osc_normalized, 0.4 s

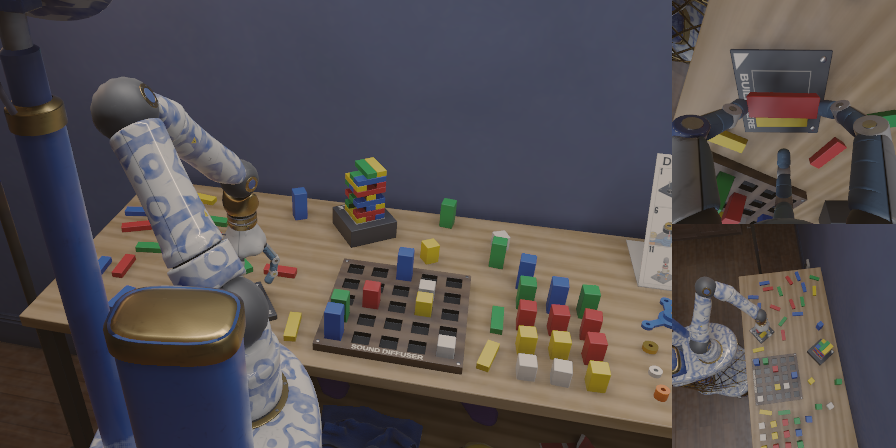R 414 52 56, -1 0 -100, 100 -7 -1, 81, tips 0 -52 147, 42 25 147, -39 22 147. Base. Camera -674 -199 915, 84 5 -54, 6 -100 0

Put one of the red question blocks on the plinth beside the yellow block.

[-0.007, -0.036, -0.021, 0.000, 0.000, 0.000, 0.06, 0.000, 0.011, 0.000, -0.008, -0.006, 0.000, 0.008, -0.003, 0.000, 0.000, 0.000, 0.000]
